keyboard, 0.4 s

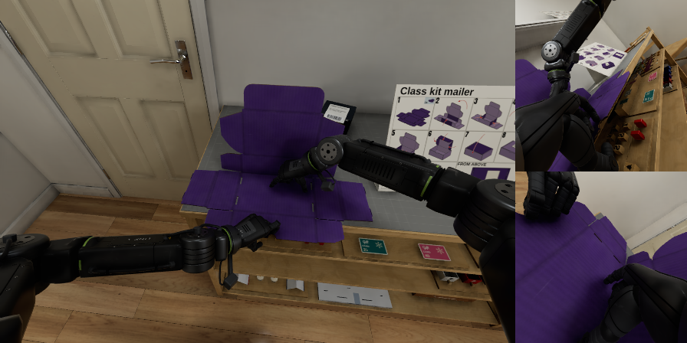R 93 518 435, 3 99 14, -98 1 19, 62, tips 12 -11 103, 13 91 103, 5 36 62, -8 33 56, -18 32 50. L 28 538 280, 39 89 25, -73 46 -50, 21, tips 13 -16 90, 14 -63 91, 5 -36 63, -8 -33 56, -18 -33 50. Base. Head 6 46. Camera 529, 0 72 70, 100 0 0

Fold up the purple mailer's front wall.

R> x15 thumb 1 1 -1 index 0 -3 1 L> a3 r25 w16 k1 q3 j1
